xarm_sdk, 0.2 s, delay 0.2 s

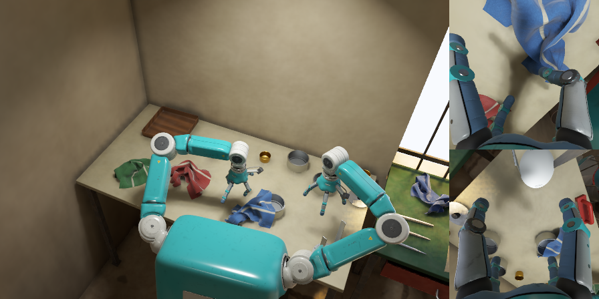R 374 -306 210, 0 0 -100, 0 100 0, 126, tips 0 -73 123, 72 0 123, 0 72 123, -72 0 123. L 402 38 114, 0 0 -100, -41 -91 0, 57, tips 0 38 123, 95 0 109, 0 -32 122, -96 0 109. Base. Camera -679 -217 1460, 68 20 -71, 28 -96 0
right.set_servo_cartesian([374.4, -305.6, 210.0, -180.0, -0.1, 180.0])
right.set_gripper_position(850)
right.move_thumb(0.0, -72.5, 123.2)
right.move_index(72.4, 0.0, 123.3)
right.move_middle(0.0, 72.4, 123.3)
right.move_ring(-72.4, 0.0, 123.3)
left.set_servo_cartesian([401.7, 38.1, 113.8, 179.9, 0.2, -24.1])
left.set_gripper_position(383)
left.move_thumb(0.0, 38.1, 122.8)
left.move_index(95.5, 0.0, 109.0)
left.move_middle(0.0, -32.1, 122.3)
left.move_ring(-95.7, 0.0, 108.9)
base.move(0.0, 0.0, 0.0)

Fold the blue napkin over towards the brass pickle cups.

left.set_servo_cartesian([400.9, 40.3, 108.8, 179.9, 0.2, -25.5])
left.set_gripper_position(406)
left.move_thumb(0.0, 36.9, 123.3)
left.move_index(96.8, 0.0, 108.8)
left.move_middle(0.0, -36.9, 123.0)
left.move_ring(-97.0, 0.0, 108.7)
